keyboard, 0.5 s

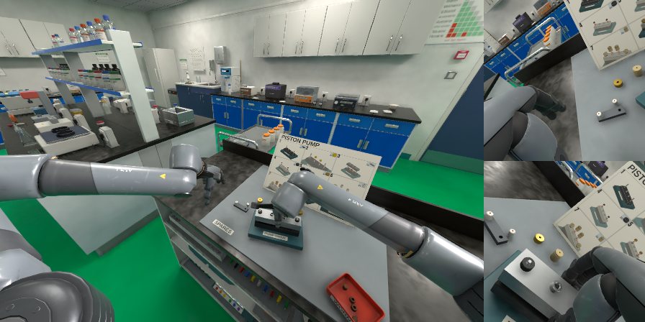R 137 501 406, 3 100 -1, 26 1 97, 35, tips 17 21 124, 26 72 125, 6 72 125, -15 73 121. L -103 412 462, 2 100 0, -28 1 -96, 96, tips 17 13 122, 29 -106 123, 6 -107 125, -13 -40 67. Base. Camera 584, 0 52 85, 100 0 0

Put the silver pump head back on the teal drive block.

R> d1 f14 x15 L> x1
